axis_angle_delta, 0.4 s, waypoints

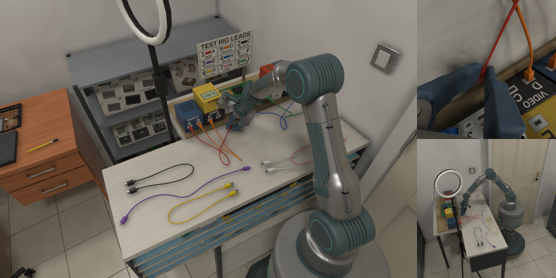R 657 -13 19, 37 21 -91, 63 66 41, 12. Base. Camera -101 427 873, 63 -27 -73, -45 -89 -6

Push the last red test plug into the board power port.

position: 0.3 0.2 -1.0; rotation: -0.32 -0.93 -0.20 0.1
base: 0.0 0.0 0.0
